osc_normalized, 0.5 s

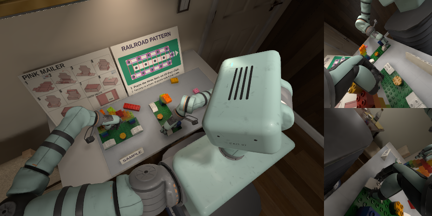R 270 24 36, 0 -1 -100, 0 100 -1, 26, tips 13 17 104, 18 56 105, 4 56 106. L 371 252 133, -2 -1 -100, 2 100 -1, 0, tips 18 -36 68, 15 -37 103, 5 -37 63. Base. Camera 35 232 798, 42 -28 -86, -50 -86 4

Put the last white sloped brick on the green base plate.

[0.026, 0.007, 0.018, 0.002, 0.000, 0.004, 0.72, 0.000, 0.000, 0.000, 0.000, 0.000, 0.000, 0.000, 0.000, 0.000, 0.002, 0.001, -0.001, 0.000, 0.000, 0.000, 1.00, 0.000, 0.000, 0.000, 0.000, 0.000, 0.000, 0.000, 0.000, 0.000, 0.000, 0.000, 0.000]
